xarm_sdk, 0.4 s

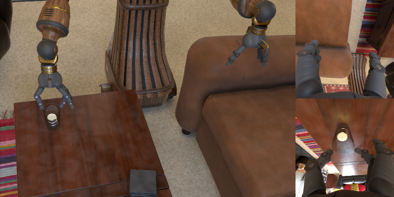R 501 -531 124, 34 -2 -94, 6 100 0, 57, tips 0 -41 146, 23 77 145, 0 34 148, -23 77 145. L 579 237 330, 0 0 -100, 0 -100 0, 126, tips 0 76 145, 23 -74 147, 0 -74 147, -23 -74 147. Camera 1582 -557 1267, -65 26 -71, 26 96 11
right.set_servo_cartesian([500.8, -530.5, 124.4, 179.9, 20.0, 176.3])
right.set_gripper_position(385)
right.move_thumb(0.0, -41.0, 146.5)
right.move_index(23.0, 77.2, 145.3)
right.move_middle(0.0, 33.9, 147.9)
right.move_ring(-23.0, 77.2, 145.3)
left.set_servo_cartesian([579.1, 237.3, 329.5, 180.0, 0.0, 0.0])
left.set_gripper_position(850)
left.move_thumb(0.0, 75.8, 144.9)
left.move_index(23.0, -74.1, 146.5)
left.move_middle(0.0, -74.1, 146.5)
left.move_ring(-23.0, -74.1, 146.5)

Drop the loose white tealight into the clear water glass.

right.set_gripper_position(494)
right.move_thumb(0.0, -50.9, 145.1)
right.move_index(23.0, 78.1, 145.3)
right.move_middle(0.0, 40.5, 147.8)
right.move_ring(-23.0, 78.0, 145.3)
